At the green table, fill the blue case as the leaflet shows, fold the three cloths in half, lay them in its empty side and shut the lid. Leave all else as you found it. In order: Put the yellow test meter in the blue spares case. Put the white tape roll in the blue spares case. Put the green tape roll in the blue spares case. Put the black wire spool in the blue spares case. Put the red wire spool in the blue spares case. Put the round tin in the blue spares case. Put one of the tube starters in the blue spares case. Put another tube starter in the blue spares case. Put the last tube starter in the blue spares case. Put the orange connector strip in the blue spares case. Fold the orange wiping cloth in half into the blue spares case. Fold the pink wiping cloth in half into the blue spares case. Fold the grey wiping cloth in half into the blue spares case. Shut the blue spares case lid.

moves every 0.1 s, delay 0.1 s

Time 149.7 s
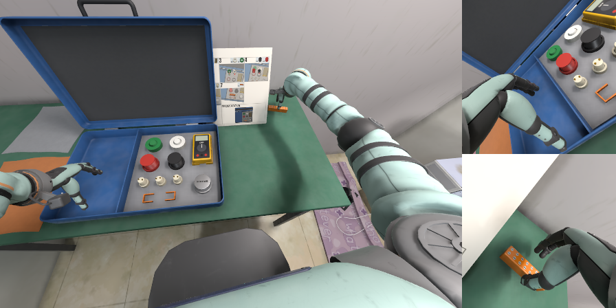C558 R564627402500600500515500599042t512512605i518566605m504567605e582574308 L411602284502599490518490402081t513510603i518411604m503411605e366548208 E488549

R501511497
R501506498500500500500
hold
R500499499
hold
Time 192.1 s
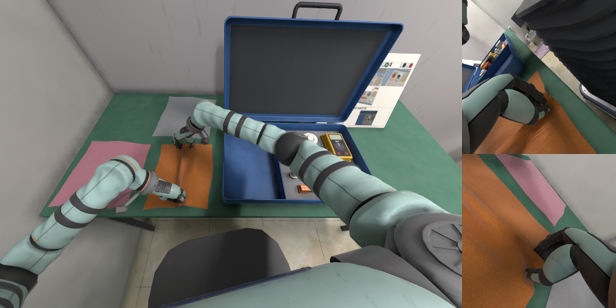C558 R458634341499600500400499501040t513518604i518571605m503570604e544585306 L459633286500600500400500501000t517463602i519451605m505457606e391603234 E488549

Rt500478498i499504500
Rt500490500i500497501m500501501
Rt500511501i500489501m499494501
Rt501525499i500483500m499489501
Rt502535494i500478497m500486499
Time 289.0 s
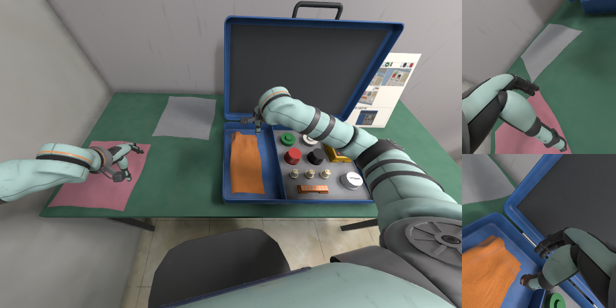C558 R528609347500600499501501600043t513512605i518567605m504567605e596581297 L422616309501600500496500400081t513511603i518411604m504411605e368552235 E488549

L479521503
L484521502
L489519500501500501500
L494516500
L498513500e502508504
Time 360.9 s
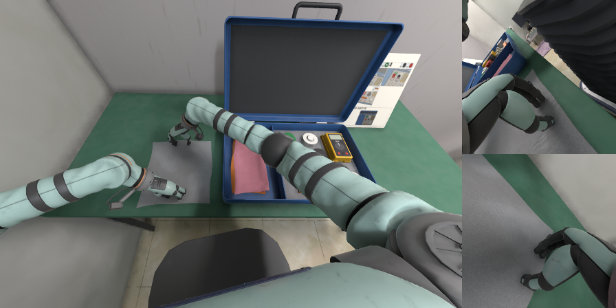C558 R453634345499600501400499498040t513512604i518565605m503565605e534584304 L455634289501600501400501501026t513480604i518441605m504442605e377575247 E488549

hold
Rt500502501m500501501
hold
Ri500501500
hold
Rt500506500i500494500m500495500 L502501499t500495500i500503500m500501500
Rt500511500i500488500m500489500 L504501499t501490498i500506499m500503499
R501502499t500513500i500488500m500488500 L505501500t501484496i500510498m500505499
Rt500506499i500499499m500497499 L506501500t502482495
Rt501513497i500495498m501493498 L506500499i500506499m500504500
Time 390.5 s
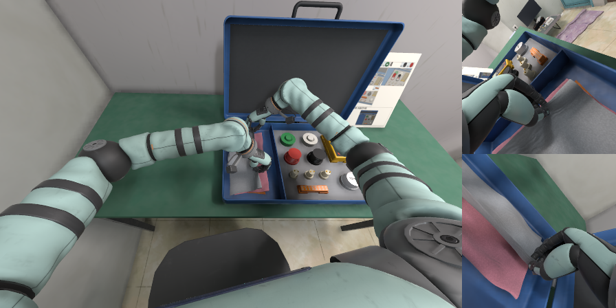C558 R529623355500600500400500501000t514535603i517547604m504546603e592585297 L528623309500600500400500501000t513465602i517454604m503455604e436575288 E488549

R504503498 L504503498
R503501499 L502501499
L501500499
R500499499
hold
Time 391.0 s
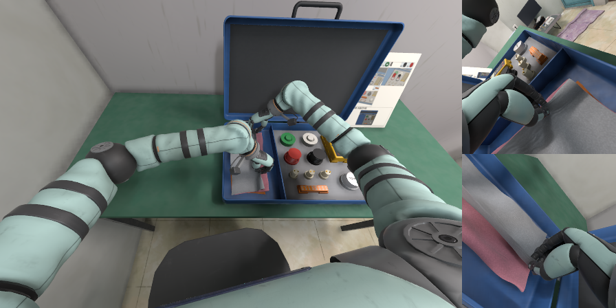C558 R531625355500600500400500501000t514535603i517547604m504546603e593585296 L530625309500600500400500501000t513465602i517454604m503455604e438576288 E488549

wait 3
R499498499
R498498499 L498498498
hold
R498498499
hold
hold
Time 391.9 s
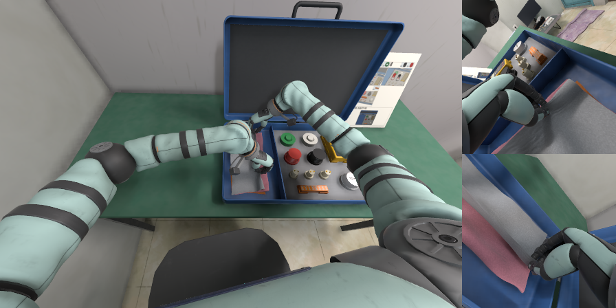C558 R530625355500600500400500501000t514535603i517547604m504546603e593585296 L530625309500600500400500501000t513465602i517454604m503455604e438576288 E488549

R500499499
R501499499 L501500498
R503500498 L503501498
R505502498 L504502499
R505503499 L505503499500499500500
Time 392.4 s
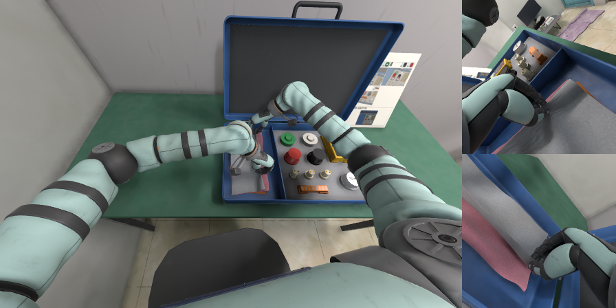C558 R532626355500600500400500501000t514535603i517547604m504546603e593586296 L531626308500600500400500502000t513465602i517454604m503455604e439577288 E488549

R505503499 L504503499
R505502499 L504503498
R504501499 L504503498
R504501499 L504502499
R503501499 L503501499
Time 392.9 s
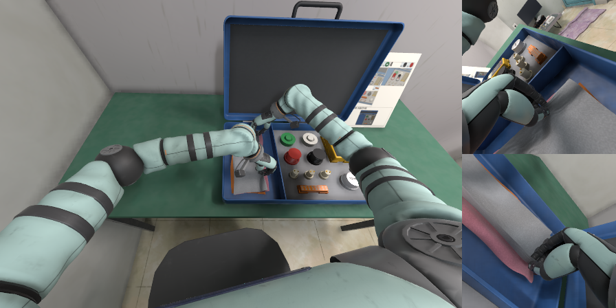C558 R534628355500600500400500501000t514535603i517547604m504546603e594586294 L534628309500600500400500501000t513465602i517454604m503455604e442578287 E488549

R502500499 L502500498
R501500499 L501500498
hold
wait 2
Rt500507497i500494498m499500500 Lt501493497i500505498m500501499
Rt500496500i500503500m500508501 Lt500504500i501496500m500492501
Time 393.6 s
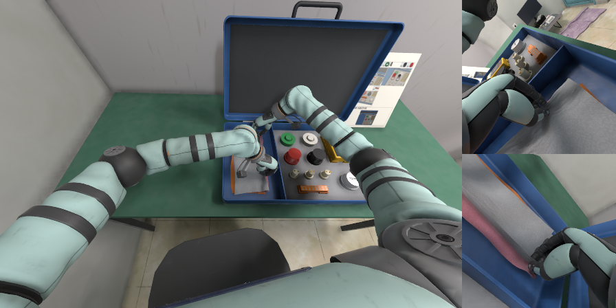C558 R535629355500600500400500501000t514535603i518547604m504546604e594586294 L535629308500600500400500501000t513465602i517454604m503455604e443578287 E488549

Rt499483502i500514501m500515502 Lt499517502i501485501m500483501
Rt499478502i500518501m500518501 Lt499522502i501481501
Ri500515501m500513501 Lm500486501
hold
Lm500496500
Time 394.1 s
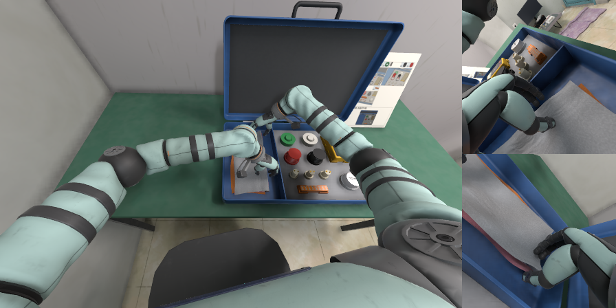C558 R535629355500600500400500501038t513514605i518565605m503565605e594586294 L535629308500600500400500501038t512486604i518435605m503436606e443578287 E488549

hold
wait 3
R500498498
L500498499
R500498499
R500497499 L500498499
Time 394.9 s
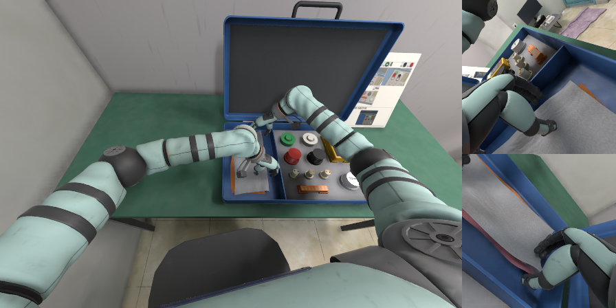C558 R535629355500600500400500501040t512513605i518565605m503566605e595586294 L535629308500600500400500501040t512487604i518434605m503434605e443578287 E488549

R500496499 L500497499
R501495499 L500495499
R501493498 L500493499
R500491498 L500492499
R500490499 L500490498
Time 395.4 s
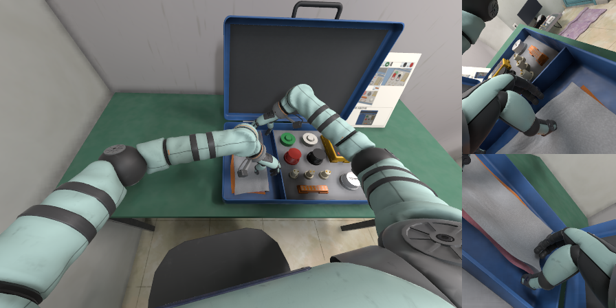C558 R536627355500600500400500501040t512513605i518565605m503566605e596585294 L535627308500600500400500500040t512487604i518434605m503434605e443577288 E488549

R500488498 L499488498
R501484497 L497485499
R502479496 L494480498500501500500
R503474495 L491475498
R504471493 L486475497500499500500
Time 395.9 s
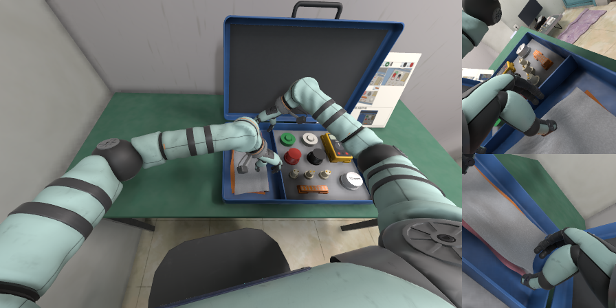C558 R537619354500600500400500501040t513513605i518565605m503566605e599581295 L534619308500600500400500501040t512487604i518434605m503434605e440572290 E488549

R506472492500501500500 L480476496500498500500
R508476491500503500500 L473480495500497500500
R510480490500505500500 L465485493500496500500
R512483489500506500500 L459490491500494500500
R514485488499507500500 L454493490499493500500
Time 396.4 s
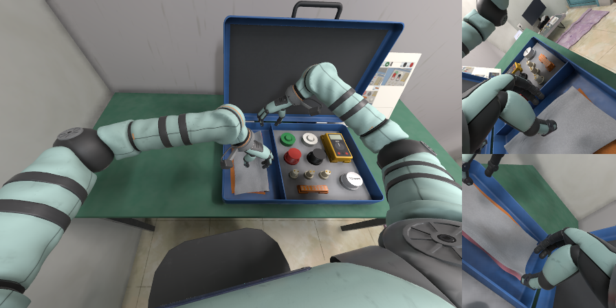C558 R542606349500600501400500507040t513513605i518565605m503566605e608574291 L519609306500600501400500495040t512487604i518434605m503434605e422566289 E488549

R515486488499508500500 L452494489499493500500
R515486489500507500500 L452494490500493500500
R515486489500507500500 L452494490499492501500
R515487488500507500500 L452494490499492501500
R515487488500507500500 L452494490499493500500
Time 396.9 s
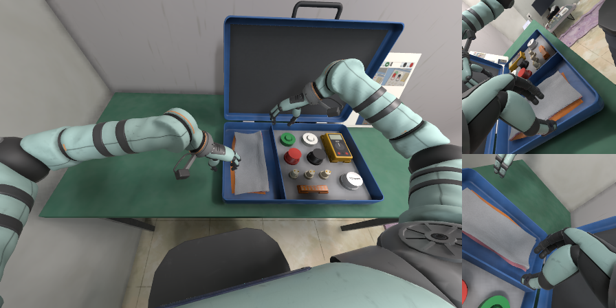C558 R551599344500600501402500521040t513513605i518565605m503566605e618567283 L493606301500600501402501480040t512487604i518434605m503434605e397563277 E488549

R515486488499508500500 L452494489499493500500
R515486489499508500500 L452495490500493501500
R514487489500507500500 L455495491500493501500
R511490491500505500500 L463496492499494500500
R508493494500503500500 L474497494499496500500
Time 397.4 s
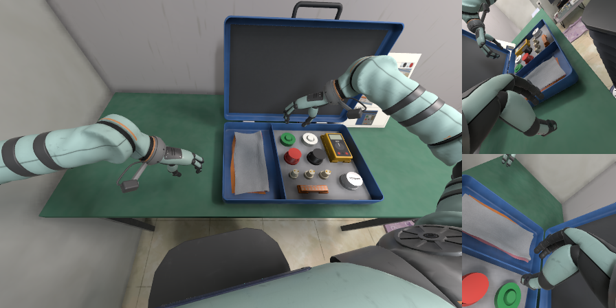C558 R559592338500600501406500535040t513513605i518565605m503566605e625560274 L468603296501600501405501467040t512487604i518434605m503434605e378556258 E488549

R505495496500502500500e502500496 L486498497
L495498499
hold
hold
hold
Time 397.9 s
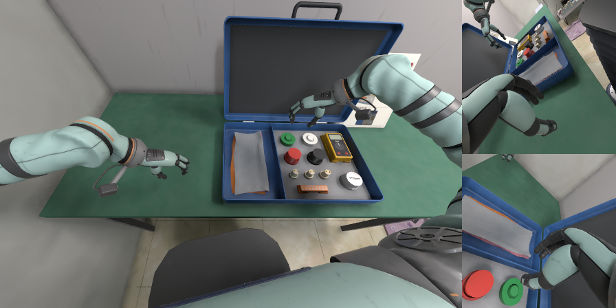C558 R561591337500600500407500537040t513513605i518565605m503566605e626559272 L463603295500600500406500465040t512487604i518434605m503434605e376555255 E488549

L499499499 E494491
E477468
E456440
E441421
E442422
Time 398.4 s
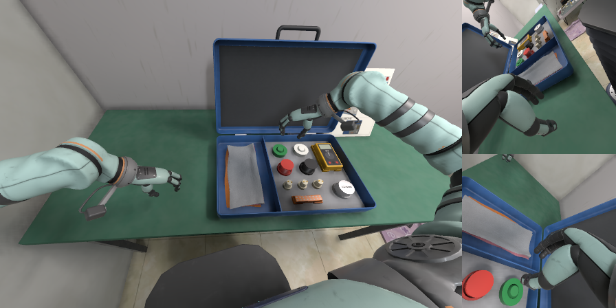C549 R548594341500600500403500526040t513513605i518565605m503566605e620563285 L455606289500600500411500455040t512487604i518434605m503434605e374558238 E482540

E458445
hold
hold
hold
hold
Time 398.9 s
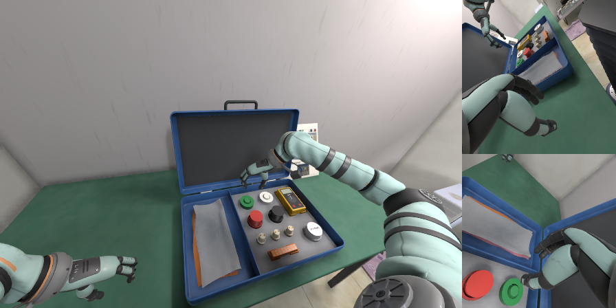C534 R527600346500600500400500508040t513513605i518565605m503566605e608568303 L445612278500600500420500439040t512487604i518434605m503434605e374564214 E471526

hold
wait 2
R500496499 L500496499
R501491499e500490500 L500491499e502496499
R501486498e500482499 L500486498501499500500e503490498
R501482497e499480499 L501482498e503483497
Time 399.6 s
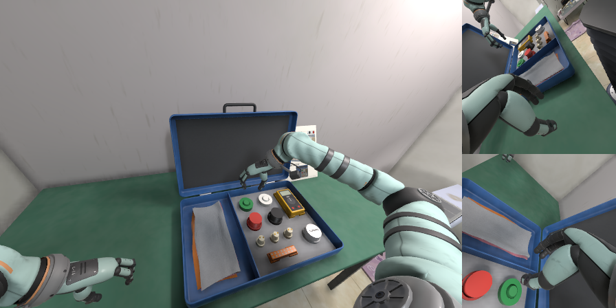C534 R526600347500600500400499508040t513513605i518565605m503566605e608566304 L445611279500600500421501439040t512487604i518434605m503434605e374564213 E471526

R500478498e498480499 L501480498e504480498
R500474499e498477500 L500475499e504477498
R500478499e498481499 L500478499e504480498
R500478499e498482499 L500478499e504479498
R500477499501500500500e498481499 L499478499e504478498
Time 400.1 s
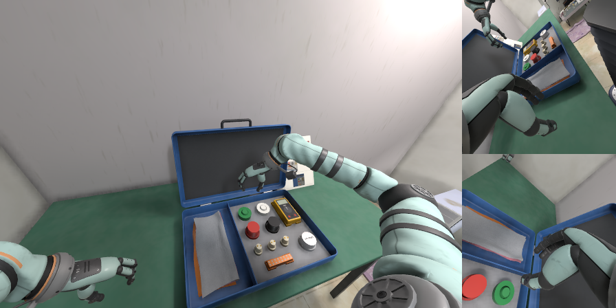C531 R523600353499600500400499508040t513513605i518565605m503566605e604567309 L442611284500600501421501438040t512487604i518434605m503434605e373564217 E471526

R500480498e498482499 L500480499e504481498
R500480498e498482499 L500481498e504481498
R500479499e497481500 L500479498e503480498
R500480499e497483500 L500480499e503481499
R500481499e498483500 L500481500e503482499
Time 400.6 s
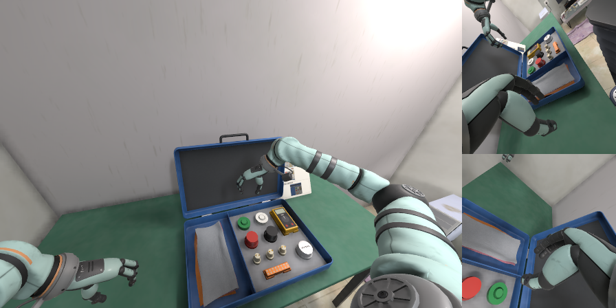C529 R520601357499600501400499508040t513513605i518565605m503566605e601568314 L439612289500600501421501438040t512487604i518434605m503434605e372565221 E471526

R500481499e498483500 L500481499e503482499
R500481499e498483500 L500481498e503483499
R500483499e498484500 L500483499e503484499
R500481499e498483500 L499482499e503482499
R500480499e498482500 L500481499e502482499
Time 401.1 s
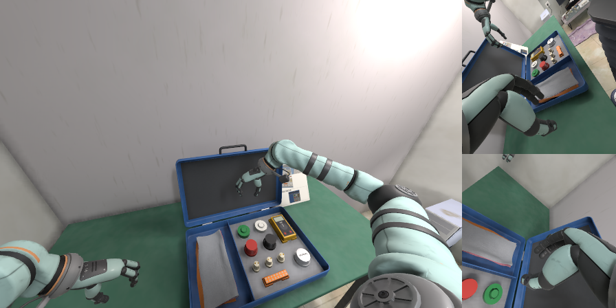C528 R519602361499600501400499508040t513513605i518565605m503566605e598569316 L437614292500600501421501438040t512487604i518434605m503434605e371566223 E471526

R500482498e498483500 L500482499e502483500
R500483498e498484500 L500483499e502484500
R500481499e497483500 L500482499e502483500
R499479499e497481501 L499480498e502481500
R499482499e498482501 L500482498e502483500
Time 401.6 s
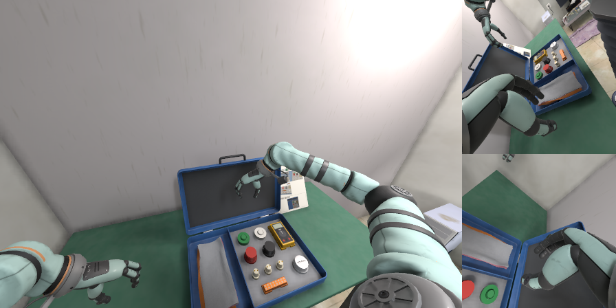C527 R517603363499600501400499507040t513513605i518565605m503566605e597570318 L436615294500600501421501438040t512487604i518434605m503434605e371566224 E471526

R500484499499500500500e498484500 L500483499e502484501
R500481499e498481500 L500480499e502482500
R500480499e499479500 L500480498e502481500
R500482498e499481500 L500483498e502482501
R500487498e499485500 L500487499e501487501
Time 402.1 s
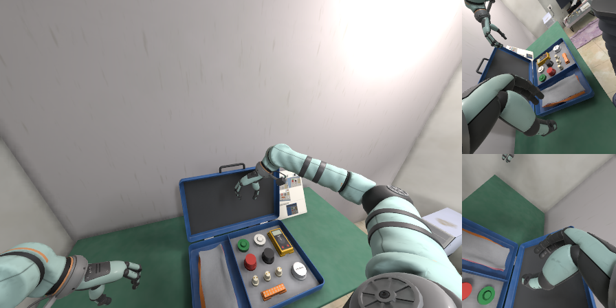C527 R516605365499600500400499508040t513513605i518565605m503566605e595570319 L435616296500600501421501438040t512487604i518434605m503434605e371567225 E471526

R500491499e499491500 L500491499e501492501
hold
hold
hold
hold
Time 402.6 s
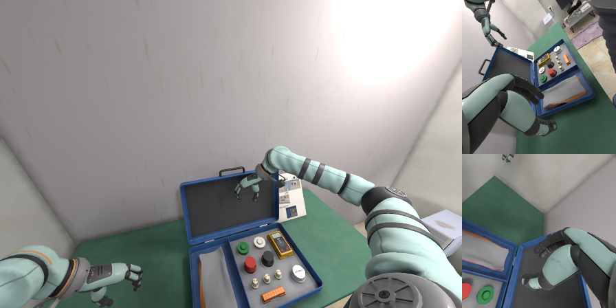C526 R516606365499600500400499507040t513513605i518565605m503566605e595571319 L435618296500600500421501438040t512487604i518434605m503434605e371568225 E471526

hold
B499501498
B496510489
B492525474
L496498495500500500500 B488537461
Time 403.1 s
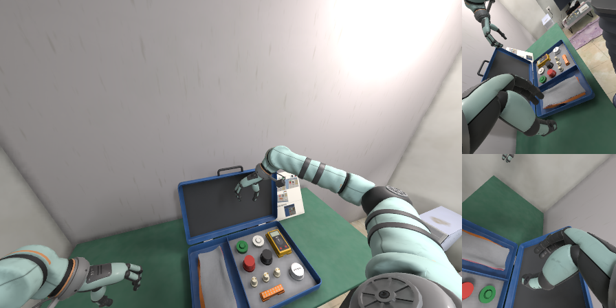C527 R515607364499600499400499508040t513513605i518565605m503566605e593571316 L434617295500600500421500438040t512487604i518434605m503434605e368568222 E471526

R493493490501500499500 B487541457
R494494491 B488537462
B491525475
hold
hold
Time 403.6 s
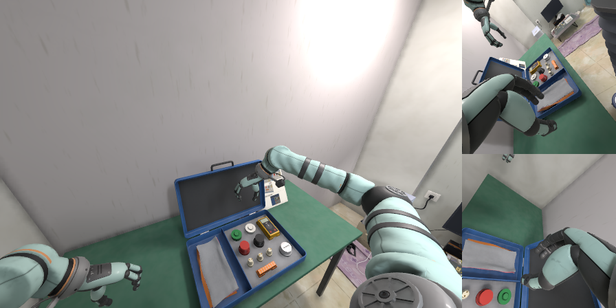C526 R518604367501600501400500507040t513513605i518565605m503566605e599571325 L436617298501600501421502438040t512487604i518434605m503434605e375568232 E471526

hold
hold
hold
hold
hold
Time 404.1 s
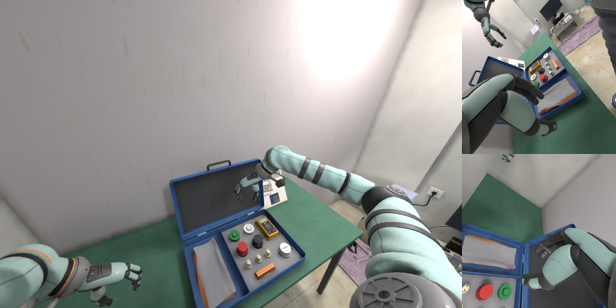C527 R516606364500600500400500508040t513513605i518565605m503566605e594571318 L434617295500600500421500438040t512487604i518434605m503434605e370568223 E471526

hold
hold
hold
R503499506500502501500t500505500i500496500m500496500
R500495507501505502500i500498500m500498500
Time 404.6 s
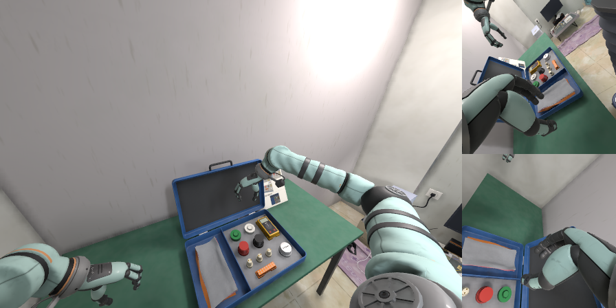C527 R516606365499600500400499509039t513513605i518565605m503565605e595571319 L435617296500600500421500438040t512487604i518434605m503434605e371568225 E471526

R496491512503508502500t501510499i500495499m500497499
R493489517504511503500t500501500i500499500m500499500
R492489521504513504500t500506499i500495499m500497499 L498499497
R494490525504515504500t500498500i500500501m500499500
R495490527504515505500t500498500m500499500
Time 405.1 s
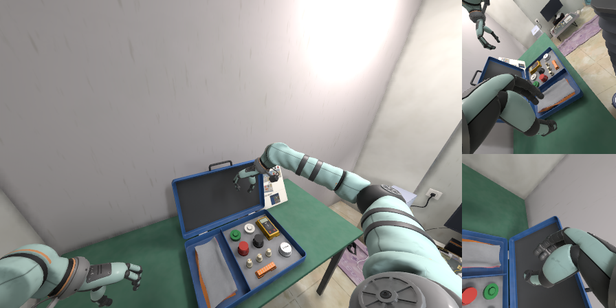C526 R513601377494600507405492530027t513521604i518560605m504561605e593571322 L435617296500600500421500438040t512487604i518434605m503434605e371568226 E471526

R495489527504514505500
R494489525505515504500
R494489524505515504500
R493488524505514505500
R493488524505515505500
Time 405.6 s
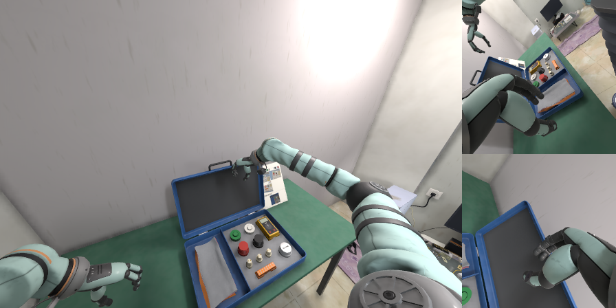C526 R510596392488598516418481554031t513518604i518561606m504561605e587571325 L435617296500600500421500438040t512487604i518434605m503434605e371568225 E471526

R493489525504515504500
R493490525504514504500
R492491526505514505500
R491493527505513505500
R489496529505512505500
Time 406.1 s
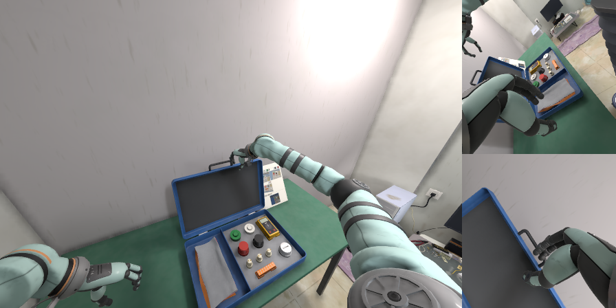C526 R506592408485595527437470572031t513518604i518561606m504561605e578573329 L435617296500600500421500438040t512487604i518434605m503434605e371568225 E471526

R487500530505511505500
R485502530505510506500
R485502531505509506500
R485504531505508505500
R486505529505508505500
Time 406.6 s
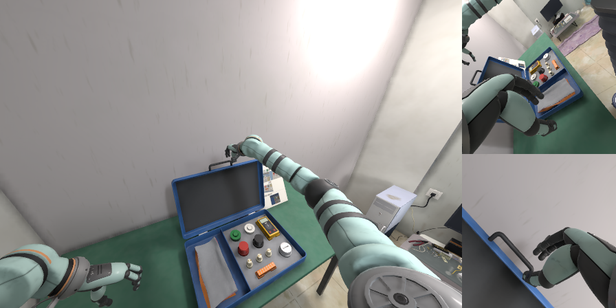C526 R498593426481591537454459579031t513518604i518561606m504561605e561575334 L435617296500600500421500438040t512487604i518434605m503434605e371568225 E471526

R488507524504506504500
R490510518503504503500
R494512512502503502500
R496512507
R498509504
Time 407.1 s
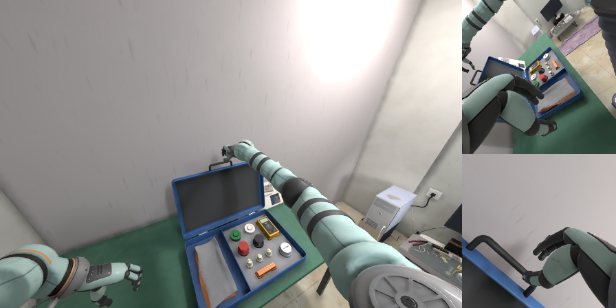C526 R493600436479589542462453580031t513518604i518561606m504561605e547575335 L435617296500600500421500438040t512487604i518434605m503434605e371568225 E471526

R499505502
hold
hold
hold
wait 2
R501498497
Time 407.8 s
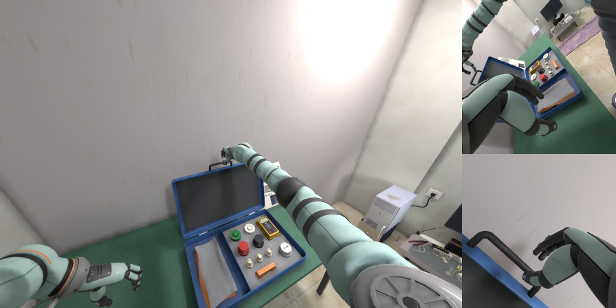C526 R493602438479588542462453580031t513518604i518561606m504561605e545575335 L435617296500600500421500438040t512487604i518434605m503434605e371568225 E471526

hold
R501498497
hold
hold
R500499498
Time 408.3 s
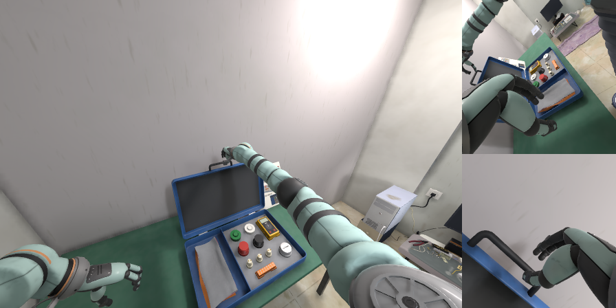C526 R493602437479588542462453580031t513518604i518561606m504561605e545575335 L435617296500600500421500438040t512487604i518434605m503434605e371568225 E471526

R500500498
R499502499
R499503500
R499504500
R498505500
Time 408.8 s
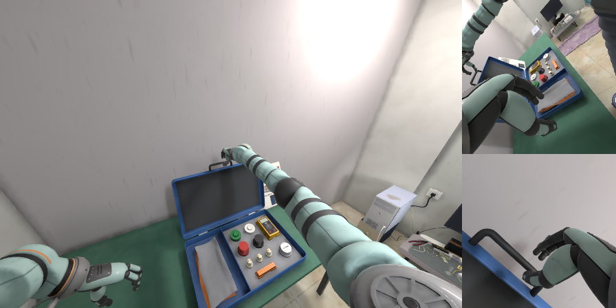C526 R492604438479588542462453580031t513518604i518561606m504561605e543575335 L435617296500600500421500438040t512487604i518434605m503434605e371568225 E471526

R498504500501500499500
R498504500
R498504499
R499503499
R499502499
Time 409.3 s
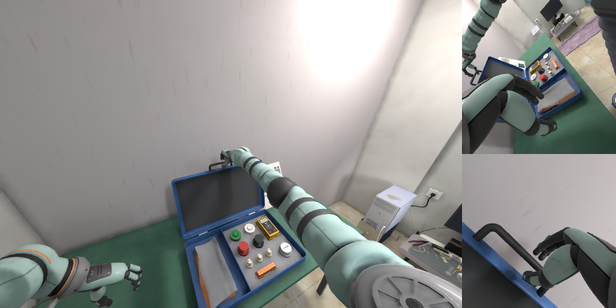C526 R491607440480588542462453580031t513518604i518561606m504561605e537574335 L435617296500600500421500438040t512487604i518434605m503434605e371568225 E471526

hold
hold
R501498497
hold
hold
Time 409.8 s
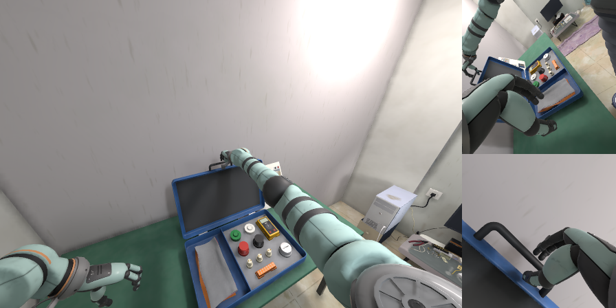C526 R491608440480588543462453580031t513518604i518561606m504561605e535573335 L435617296500600500421500438040t512487604i518434605m503434605e371568225 E471526

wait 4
R501498496
hold
hold
hold
Rt500504500i500493499m500495500
hold
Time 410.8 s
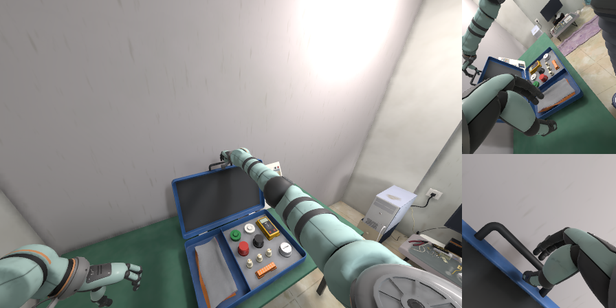C526 R491608440480588543462453580031t513518604i518561606m504561605e535574335 L435617296500600500421500438040t512487604i518434605m503434605e371568225 E471526

hold
Rt500504500i500496500m500495500
Ri500496500m500495500
Rt500503500
Rt500503500i500496500m500495500
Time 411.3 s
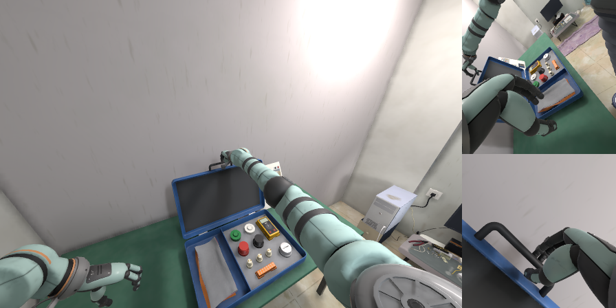C526 R491608440480588543462453580017t513523604i518552605m504553605e536574335 L435617296500600500421500438040t512487604i518434605m503434605e371568225 E471526

Rt500504500i500496500m500495500
Ri500496500m500495500
Rt500504500i500496500m500495500
Rt499504500i500496500m500495500
Rt499504500i500495500m500499500
